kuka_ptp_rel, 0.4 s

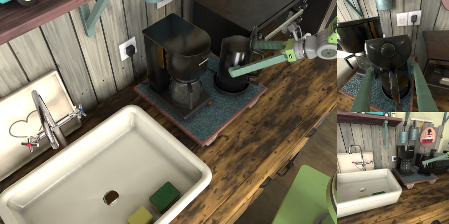R joints 32 37 128 -52 -50 14, 698 -167 147, 85 18 -50, 21 -98 0, 140. Torso joints 98. Camera 393 702 966, 37 -49 -79, -81 -58 -2

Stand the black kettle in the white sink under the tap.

PTP_REL {A1 -0.83, A2 1.06, A3 -1.24, A4 0.79, A5 0.30, A6 0.01}
